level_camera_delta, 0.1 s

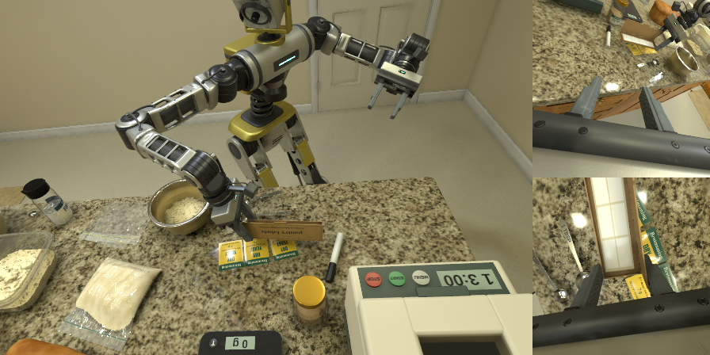R -120 622 470, 34 94 -3, -8 -1 -100, 53. L 256 495 734, -55 45 -71, -84 -28 47, 54. Camera 686, -9 69 71, 99 12 0

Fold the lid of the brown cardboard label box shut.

R541500533501500499498 L491516467506491491489
